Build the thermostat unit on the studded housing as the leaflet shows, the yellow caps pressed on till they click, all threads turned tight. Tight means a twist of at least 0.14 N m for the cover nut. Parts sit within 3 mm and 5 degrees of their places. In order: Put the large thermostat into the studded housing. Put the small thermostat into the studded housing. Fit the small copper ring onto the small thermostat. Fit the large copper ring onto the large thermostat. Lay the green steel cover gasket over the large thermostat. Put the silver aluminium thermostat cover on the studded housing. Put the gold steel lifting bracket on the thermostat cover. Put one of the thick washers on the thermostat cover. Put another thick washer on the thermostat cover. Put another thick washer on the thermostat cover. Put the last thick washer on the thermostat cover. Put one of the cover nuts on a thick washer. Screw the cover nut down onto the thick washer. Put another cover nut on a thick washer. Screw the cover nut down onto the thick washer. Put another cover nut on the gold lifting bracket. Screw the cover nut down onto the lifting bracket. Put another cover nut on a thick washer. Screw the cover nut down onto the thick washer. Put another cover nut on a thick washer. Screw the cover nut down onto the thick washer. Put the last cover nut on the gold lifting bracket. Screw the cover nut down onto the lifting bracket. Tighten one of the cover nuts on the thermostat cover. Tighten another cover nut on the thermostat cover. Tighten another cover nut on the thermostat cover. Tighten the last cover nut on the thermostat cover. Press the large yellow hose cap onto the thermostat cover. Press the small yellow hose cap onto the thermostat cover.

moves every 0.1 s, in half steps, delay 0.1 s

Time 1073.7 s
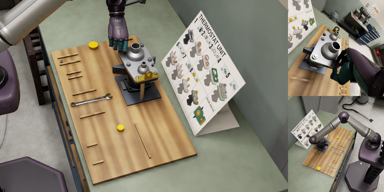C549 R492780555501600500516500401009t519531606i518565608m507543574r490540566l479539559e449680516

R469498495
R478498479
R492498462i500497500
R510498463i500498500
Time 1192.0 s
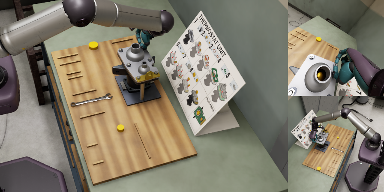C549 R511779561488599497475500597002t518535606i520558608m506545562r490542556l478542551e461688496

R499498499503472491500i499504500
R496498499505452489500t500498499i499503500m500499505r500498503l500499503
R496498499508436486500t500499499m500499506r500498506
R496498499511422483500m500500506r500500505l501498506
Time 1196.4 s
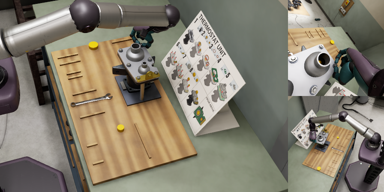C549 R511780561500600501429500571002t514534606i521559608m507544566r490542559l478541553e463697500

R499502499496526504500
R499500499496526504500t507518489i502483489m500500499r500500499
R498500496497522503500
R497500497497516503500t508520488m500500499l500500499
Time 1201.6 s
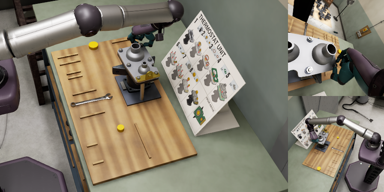C549 R511779562503599515403500523009t518530606i518564608m507543574r490540566l479539559e465706506

hold
R499500499500502500500t500501500i500499500
R497502497499504499500t500504499i500496499m500500499r500500499l500500499
Rt500502499i500498499m500500501r501500500l500499500
Rt500505498i501495498m500500499r500500499l500500499
Rt499503501i500496501m500500501r500500501l500500501
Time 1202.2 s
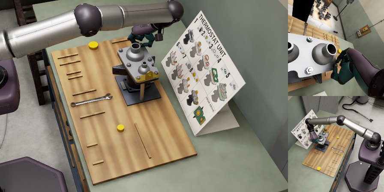C549 R511780562504599515403500524005t518532606i518561607m507543573r490540566l479539559e465706506

R500498497500502500500i500496501
R499498499t500498501i500501501
Rt501506496i501493495m500500499r500500498l501500499
R499500499500502500500t502514491i503486490m500500497r500500497l501500497
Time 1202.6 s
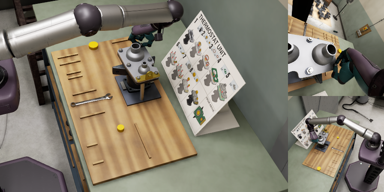C549 R511780561504599514403500525003t518534606i518559608m507543574r490540566l478539560e465706506

Rt502519489i504482488
R497498497500502500500m500500497r500500497l501500497
R497498497500502500500t502520489i504481488m500500497r500500497
Rt502520488i504480487m500500497l501500498
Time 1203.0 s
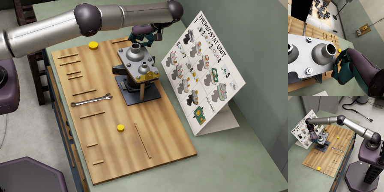C549 R511780562504599514404500526001t518535606i519559608m507543570r490540563l479539556e465705506

R499500499500504500500m500500497r500500497l500500498
R499500499497516500500m500500497l500500498
R499500499493528502500
R499500499492538503500m500500497r500501497l500501498
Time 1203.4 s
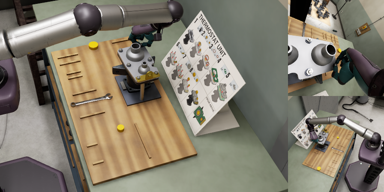C549 R511779561505599513405500531001t517535606i518558608m507543567r490540560l479539554e464704505

R500500500490540505500
R500502500490542505500
R500502500492540506500t505520487m500501498r499501499l500501499
R500502500493534504500
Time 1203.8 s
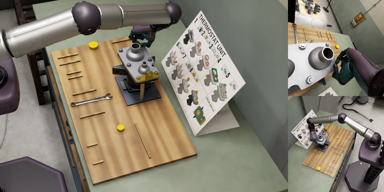C549 R511779561504600506414500551002t515534606i519559608m507543564r490541557l479540552e464700502

R501502501496526504500
R501502501496520502500m500501500r500501499l500501499
R501502501499516501500
R499498499500498500500
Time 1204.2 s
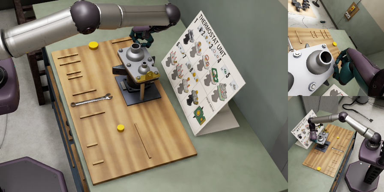C549 R511779561502600503422500563003t513534606i519559608m507545563r490542556l478542551e464698500

hold
R499500499501492499500t509521486r500501500
hold
hold
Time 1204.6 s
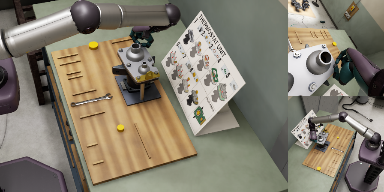C549 R511779561502600503421500561003t513534607i519559608m507545563r490543556l478542551e464699500

R500500500500498500500t506516491i502486491
R501500501501494499500t502505498i501495498
R501500501501492499500t499499500i499501500
R499500499503490497500t498496501i497504500
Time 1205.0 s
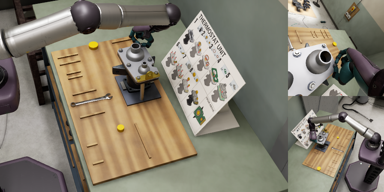C549 R511779561503600504419500559003t515534606i521558608m507545563r490543556l478542551e464699501

R500500500506484497500t499494501i499505500
R499498499506474497500t499496500i499504500
R497496497507472496500t501498499i499503500m500499504r500499502l500499501
R497496497506474497500t503500499m500498507r500498506l501498505
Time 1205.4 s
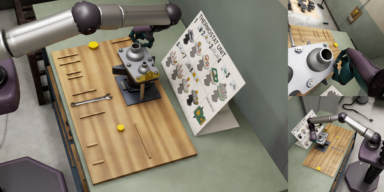C549 R511780562504600506415500553010t513529607i519563608m507545563r490543556l478542551e464701502

R497498497504482498500m500498507r500499504l500498504
Rt503500500m499500506r500497504l501499506
Rm499500504r500498503
Rt501500500m500500503r500498503l501499504
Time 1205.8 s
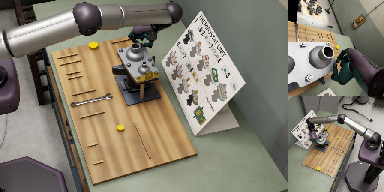C549 R511779562504599509409500542010t517529606i518564608m506543571r490540562l478540556e464703504

Rm500500502r500500502l500500502
Rr500500502
R498498496503488497500r500501501l500500501
R498498496508466494500r500501501
R497498494511458494500r500501501
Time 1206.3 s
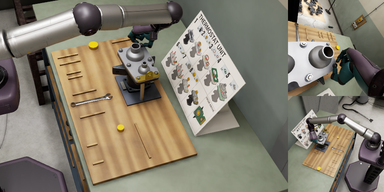C549 R511779562504599510409500541010t517530606i518565608m506543574r490539565l479539559e464703504

R496498496508468497500
hold
hold
hold
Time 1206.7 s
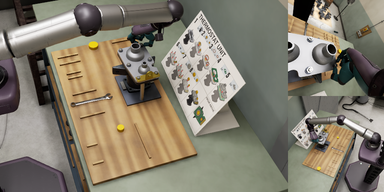C549 R511779561504599515403501523010t517530606i518565608m506543574r490540566l479539560e465706506

hold
R499500499500502500500t500501500i500498499
R499502499500504500500t501505499i501495498m500500499r500500498l500500498
Rt500502500i500497499m500501500r499500500l500500499
Rt501506498i501495498m500500498r500500498l500500498
R498498496499502499500t500502501i500496501m500500501r500500501l500500501
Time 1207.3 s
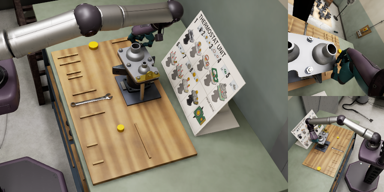C549 R511780562504599515403500524005t518533606i518561607m506543573r490540565l478539559e465706506

hold
R497498497499502501500t500497501i500501501
R499500499499502501500t501506496i502494496m500500499r500500499l501500499
R499500499t502514491i503487491m500500497r500500497l501500497
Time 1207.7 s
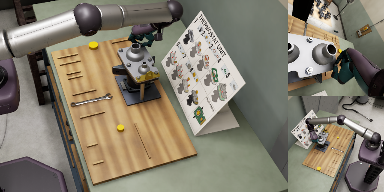C549 R511779561504599514403501525003t518533606i518559608m506543574r490540566l478539559e465706506

R499498499500502500500t502519488i503482488
Rt502518490m500500497r500500497l501500497
R499498499500502500500t502519489i503481488m500500497r500500497
R497498497500502500500m500500497l501501498
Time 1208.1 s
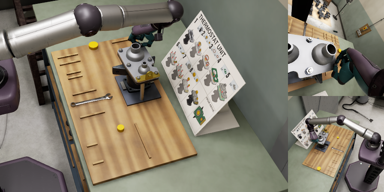C549 R511780562504599514403500526001t518535606i520559607m506543570r490540562l479539556e465706506

R497500497500504500500i503481487m500500497r500500497l500500498
R499500499497514500500m500500497l500500498
R499500499493526502500
R500500500492534503500m500500497r500501498l500501498
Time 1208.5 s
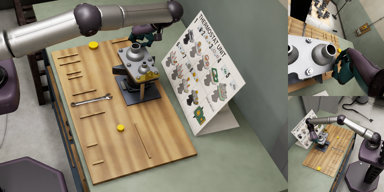C549 R511779561504599513404500528001t518535606i519559608m506543567r490540559l479539554e465705505

R500500500492538503500
R500500500493538504500
R501500501493540504500t505520487m500501499r499501499l500501499
R501500501492540506500
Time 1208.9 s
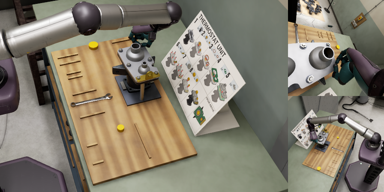C549 R511779561504600507413500549002t515535606i519559608m506543564r490541557l479540552e464701502

R501500501493538504500
R501502501494528503500m500501499r500501499l500501499
hold
hold
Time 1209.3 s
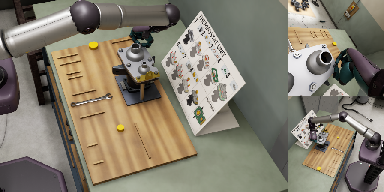C549 R511779561502600503422500563002t513535606i519559608m506544563r490541557l478541551e464698500

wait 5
Rt509521487r500501500
hold
hold
R499498499500500500500
hold
hold
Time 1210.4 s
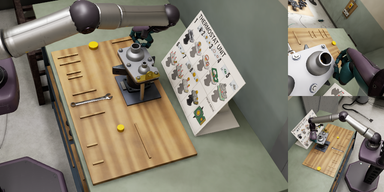C549 R511779561502600502424500565003t513535606i519559608m506545562r490543556l478542551e464698500

hold
Rt510521486i504481487
R499498499
hold
hold
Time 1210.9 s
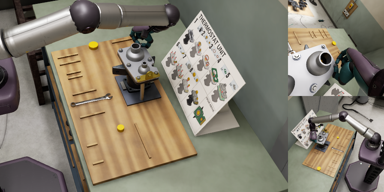C549 R511779561502600502424500565003t515534606i518559608m506545562r490543556l478542551e464698500

hold
R501500501501498499500t504512494i502490495
R503500503t499500500i500499500
R503500503501494499500t500498500i500502500
R503498503503492497500t499495500i499504500
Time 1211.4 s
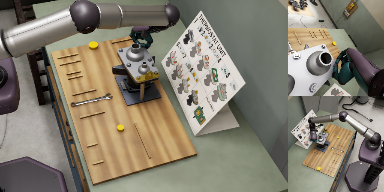C549 R511779561503600502423500563004t516534606i518559608m506545562r490543556l478542551e464698500

R501498501504482496500t499495501i499504500
R497498497506476497500t500497500
R496498496506478497500i500502500m500499504r500500503l500499503
R497498497t502500499m500498507r500499504
